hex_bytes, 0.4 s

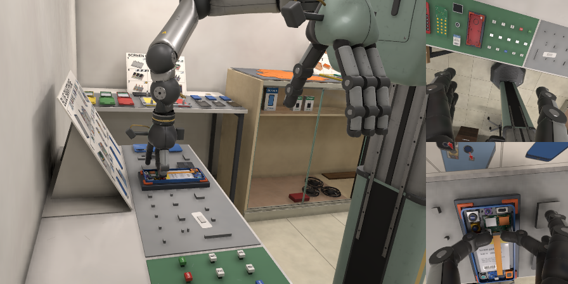R -112 394 918, -2 100 5, -30 -5 95, 12, tips 0 -17 128, 23 82 143, 0 13 131, -23 82 143. L 163 92 482, 0 100 0, -45 0 90, 126, tips 0 76 145, 23 -74 147, 0 -74 147, -23 -74 147. Base. Camera 1282, 3 30 95, 100 -9 0

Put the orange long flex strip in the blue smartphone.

8028047A5800800800E5E8008008008008747B680080E8018008817B2800800800800800800000800800800800800800800800800800800800800800800
